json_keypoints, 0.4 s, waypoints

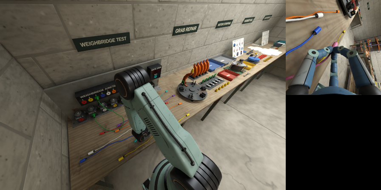R 276 -176 907, 5 -90 -43, -86 -26 44, 2, tips 0 -10 147, 6 3 146, -8 7 147. Base. Camera 40 167 1567, 62 -38 -69, -52 -85 0
{"arm": {"points": [270.2, -67.2, 957.9, 285.6, -172.7, 901.7, 266.6, -178.4, 911.5], "thumb": [0.0, -9.7, 146.8], "index": [6.2, 3.1, 145.5], "middle": [-8.0, 6.9, 147.0]}, "base": [0.0, 0.0, 0.000]}

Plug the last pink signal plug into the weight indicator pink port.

{"arm": {"points": [321.9, -83.0, 998.4, 362.9, -182.4, 944.3, 347.5, -191.6, 953.2], "thumb": [0.0, -6.6, 145.5], "index": [3.5, 2.3, 143.7], "middle": [-4.4, 3.0, 144.5]}, "base": [0.2, 0.0, 0.000]}
